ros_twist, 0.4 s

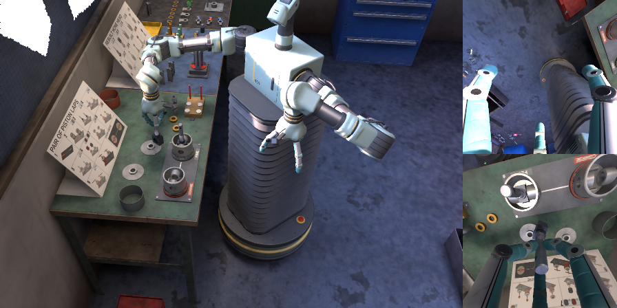R 523 -171 205, 0 -1 -100, 99 16 0, 10, tips 0 -12 146, 12 7 146, -12 7 145. L 305 368 385, 0 0 -100, 72 -70 0, 142, tips 0 82 147, 71 -41 147, -71 -41 147. Base. Camera 1019 1019 1390, -41 -54 -73, -81 58 2

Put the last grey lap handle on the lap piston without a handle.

right_twist: {linear: {x: 0.049, y: 0.261, z: 0.042}, angular: {x: -0.01, y: 0.02, z: 0.86}}
right_gripper: {position: 0.019}
right_thumb: {thumb_x: 0.000, thumb_y: 0.000, thumb_z: 0.000}
right_index: {index_x: 0.000, index_y: 0.000, index_z: 0.000}
right_middle: {middle_x: 0.000, middle_y: 0.000, middle_z: 0.000}
left_twist: {linear: {x: 0.000, y: 0.002, z: -0.001}, angular: {x: 0.00, y: 0.00, z: 0.00}}
left_gripper: {position: 0.142}
left_thumb: {thumb_x: 0.000, thumb_y: 0.000, thumb_z: 0.000}
left_index: {index_x: 0.000, index_y: 0.000, index_z: 0.000}
left_middle: {middle_x: 0.000, middle_y: 0.000, middle_z: 0.000}
cmd_vel: {linear: {x: 0.000, y: 0.000}, angular: {z: 0.000}}
